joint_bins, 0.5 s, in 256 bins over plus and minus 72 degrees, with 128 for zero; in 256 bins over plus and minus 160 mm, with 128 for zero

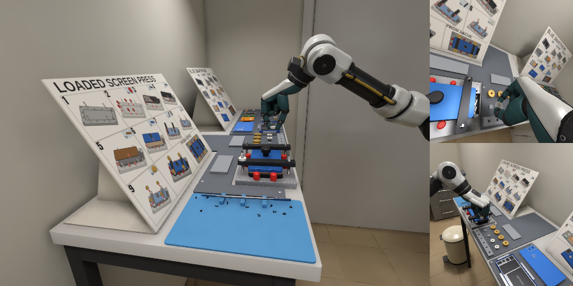R joints 41 28 86 5 -90 31, 579 -481 78, 2 -2 -100, 77 -63 2, 4, tips 15 33 124, 16 59 125, 7 44 63, -10 42 56, -22 41 51. Torso joints 273. Base. Camera 719 171 240, 5 -95 -31, -100 -4 -6

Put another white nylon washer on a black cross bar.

128 97 141 97 115 127 0 128 128 128 128 128 128 128 128 128 128 128 128 128 128 128 128 128 128 128
